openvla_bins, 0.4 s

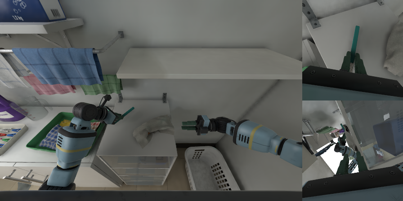R 187 143 571, -100 4 8, 8 85 52, 23. L -183 96 599, 43 24 87, 75 45 -49, 13. Base. Head 0 43. Camera 1397, 0 -73 -68

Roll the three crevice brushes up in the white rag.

125 142 121 162 127 130 53 111 134 134 124 115 120 0 128 128 128 128 128
